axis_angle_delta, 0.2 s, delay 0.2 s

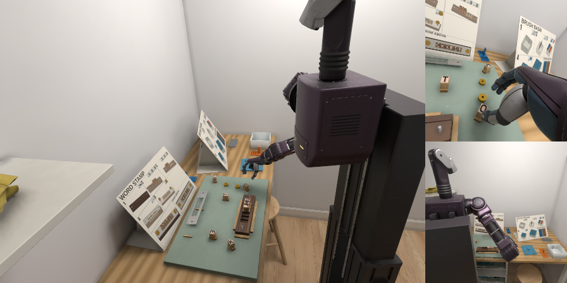R 230 -393 121, 35 13 -93, 66 -74 15, 39, tips 13 13 104, 19 65 105, 6 66 106, -8 34 55, -18 34 49. Base. Camera 324 617 835, 6 -89 -45, -99 -1 -11

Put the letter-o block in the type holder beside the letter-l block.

position: -0.5 -2.3 -2.9; rotation: 0.52 -0.66 -0.54 7.9; gripper: 4.0; thumb: 0.0 0.0 0.0; index: 0.0 0.1 0.0; middle: 0.0 0.1 0.0; ring: 0.0 0.1 -0.1; little: 0.0 0.0 0.1
base: 0.0 0.0 0.0
